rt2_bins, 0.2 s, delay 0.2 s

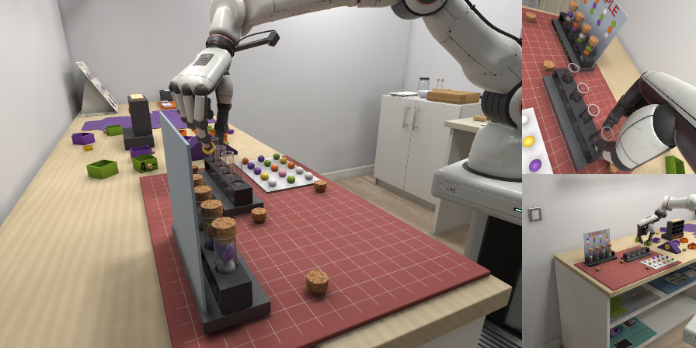R 713 -327 106, -1 -1 -100, 89 45 -1, 8, tips 21 45 176, 22 85 178, 10 64 89, -14 60 79, -31 59 73. Camera 1007 302 277, -52 -78 -35, -83 56 -2

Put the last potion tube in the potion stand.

0 128 128 126 128 128 128 255 128 128 128 128 128 128 128 128 128 128 128 128 128 128 128
